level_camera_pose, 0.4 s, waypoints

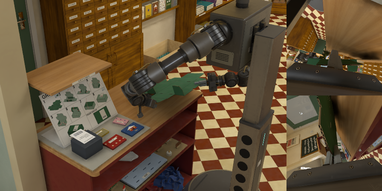R 325 1083 2038, -98 17 4, 16 98 -14, 3. L 62 1120 1845, 55 61 58, -78 12 61, 0. Base. Camera 1213, 0 50 87, 100 0 0
R581771760402517504516598486003 L516780711555561558422512561000 B500500500

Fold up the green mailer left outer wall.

R581771759401517504516598487000 L522766725553564556422512561000
